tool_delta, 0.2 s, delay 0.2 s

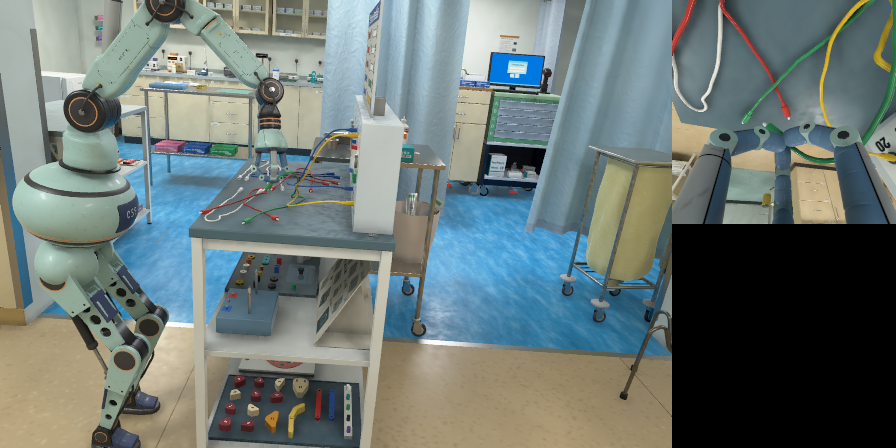R -155 374 1394, 9 96 -28, 96 -16 -23, 2, tips 0 -6 130, 10 1 133, -10 4 134. Base. Camera 1336, 2 33 94, 100 -7 0

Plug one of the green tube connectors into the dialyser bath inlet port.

R511515499495513547498t500506496i485495489m514493488 B500500500
